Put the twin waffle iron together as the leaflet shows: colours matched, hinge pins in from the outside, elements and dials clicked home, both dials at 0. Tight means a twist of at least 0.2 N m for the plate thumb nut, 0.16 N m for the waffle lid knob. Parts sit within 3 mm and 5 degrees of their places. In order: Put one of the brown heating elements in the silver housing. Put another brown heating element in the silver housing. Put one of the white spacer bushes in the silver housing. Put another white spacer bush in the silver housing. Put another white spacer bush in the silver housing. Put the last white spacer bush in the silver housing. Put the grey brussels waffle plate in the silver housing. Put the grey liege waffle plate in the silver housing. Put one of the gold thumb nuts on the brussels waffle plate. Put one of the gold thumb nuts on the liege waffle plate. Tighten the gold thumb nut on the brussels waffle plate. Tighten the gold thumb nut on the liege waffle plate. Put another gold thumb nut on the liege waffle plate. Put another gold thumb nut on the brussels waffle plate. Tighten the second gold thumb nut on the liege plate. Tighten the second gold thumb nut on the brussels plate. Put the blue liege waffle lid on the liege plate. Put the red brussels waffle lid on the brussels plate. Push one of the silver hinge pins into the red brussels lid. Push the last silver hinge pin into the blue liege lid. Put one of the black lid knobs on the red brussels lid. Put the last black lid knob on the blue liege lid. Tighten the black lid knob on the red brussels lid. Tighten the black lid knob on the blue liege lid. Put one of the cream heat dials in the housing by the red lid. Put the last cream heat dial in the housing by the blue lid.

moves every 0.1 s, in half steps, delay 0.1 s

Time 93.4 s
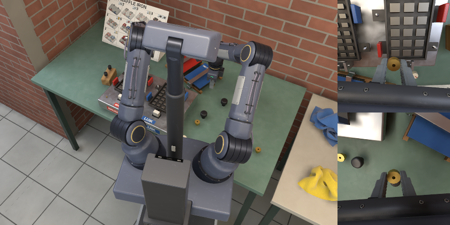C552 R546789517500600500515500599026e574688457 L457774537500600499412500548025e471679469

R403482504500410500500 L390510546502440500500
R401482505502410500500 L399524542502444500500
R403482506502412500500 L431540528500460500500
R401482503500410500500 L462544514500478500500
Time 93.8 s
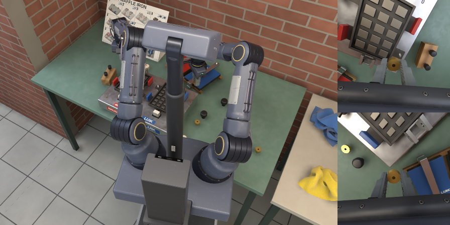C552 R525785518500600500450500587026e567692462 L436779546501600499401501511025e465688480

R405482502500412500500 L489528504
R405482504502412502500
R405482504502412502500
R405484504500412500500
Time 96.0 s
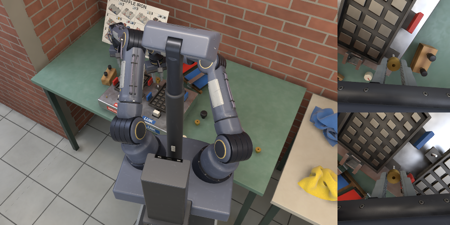C552 R481788522500600500405500468026e540712472 L435788548500600500400500508025e464694484

R500528498 L503528497
R503524497 L503524497
R503516497 L500514498
hold
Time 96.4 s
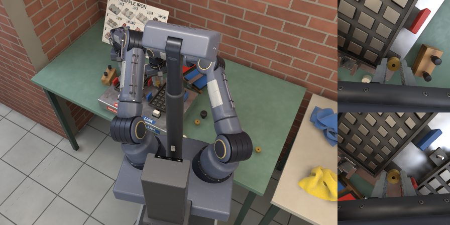C552 R481794522500600501405500468026e539714473 L435794548500600500400500508025e464696485

L501498496
hold
R502498498500508500500 L501498496500508502500
R502498498500548500500 L501498496500546502500
R502498498500590502500 L501498496500588502500
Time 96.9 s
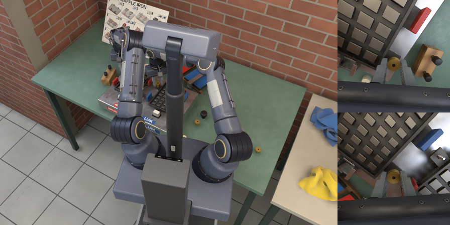C552 R481794522500600500403500474026e539714473 L435794548500600500401500514025e463696485

R502498498500608502500 L501498496500608502500
R502498498500614500500 L501498496500614502500
R502498498500612500500 L501498496500614502500
R502498498502610500500 L501498496500614500500
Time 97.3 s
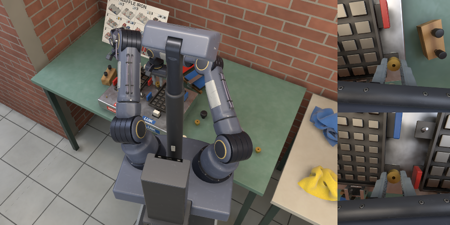C552 R481794522500600500414500551026e536711471 L435794548500600500440500580025e457693484

R502498498502612500500 L503498497500614500500
R502498498502614500500 L503498497500614502500
R502498498502612500500 L503498497498612502500
R502498498502612500500 L503498497498612502500
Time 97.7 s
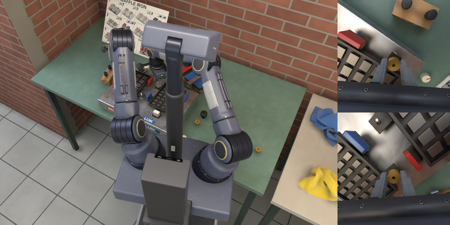C552 R482794522500600500480500598026e533708469 L435794548499600501519499598025e450692483

R500498498502614500500 L503500497498614500500
R500498498502610500500 L501500496498612500500
R500498498502614500500 L501500496498614502500
R500498498502614500500 L503500497500614502500
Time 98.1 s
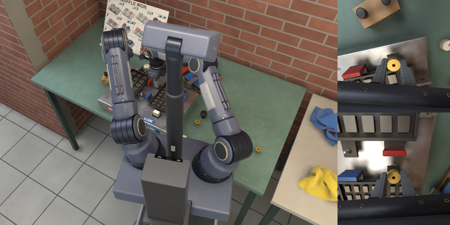C552 R482794522500600500559500581026e529706466 L435794548500600500586500551025e443693482

R500498498502614500500 L503500497500612502500
R500498498502612500500 L503500497500612502500
R500498498502614500500 L503500497500614502500
R500498498502612500500 L503500497500612502500
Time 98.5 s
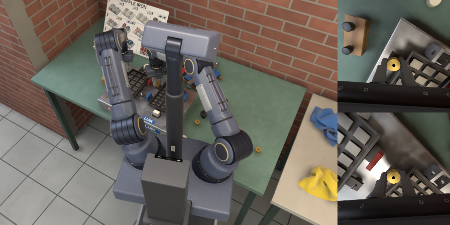C552 R481794522500600500600500510026e524704463 L435794548500600501595500470025e436694480

R502498498500612500500 L503500497500612502500
R502498498500612500500 L503500497500612502500
R502498498502610500500 L503500497500610502500
R502498498502610500500 L503500497500610502500
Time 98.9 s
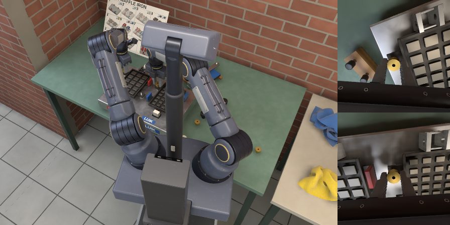C552 R481794522500600500573500432026e520704461 L435794548500600500541500409025e431695480

R502498498500610500500 L503500497500610500500
R502498498500612500500 L503500497498614500500
R502498498502614500500 L503500497498614502500
R502498498502614500500 L503500497500612502500
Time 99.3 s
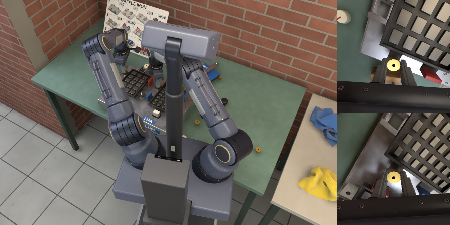C552 R481794522500600500500500400026e515704458 L435794548500600500460500408025e426698479

R502498498500612500500 L502500498500612500500
R502498498500604500510 L502500498500604500511
R502498498502566500500 L502500498500566500500
L502500498500524500500
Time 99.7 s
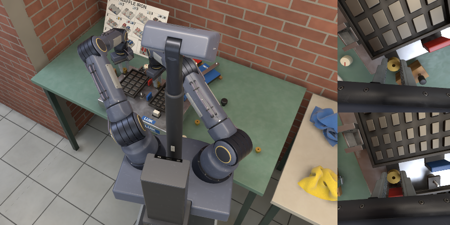C552 R481794522500600500429500429026e511705456 L435794548500600500407500462024e422700478

hold
R500498498500500500500
hold
hold
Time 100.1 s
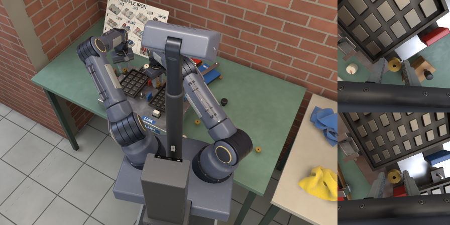C552 R481794523500600500426500433036e511705456 L435794548500600500406500467036e422700479

R503500497
hold
R501498496500492500500 L500498498500492500500
R500498498500454500500 L501498496500454500500
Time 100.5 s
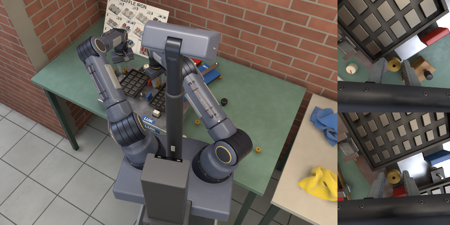C552 R481794522500600500428500431036e511705456 L435794548500600500407500464036e422700479

R502498498500414500500 L503498497500414500500
R503498497500394500500 L502496498500396500500
R501498496500388500500 L502496498502390500500
R501498496500390500500 L500498498502390500500
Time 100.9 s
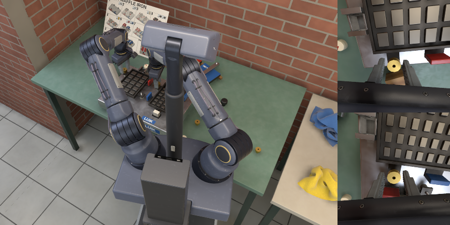C552 R481794522500600500492500400036e515704458 L435794548500600500453500412036e426698479

R503498497500392500500 L501498496500390498500
R503498497500392500500 L500498498500390498500
R503498497500392500500 L500498498500392500500
R501498496500390500500 L502498498500390500500
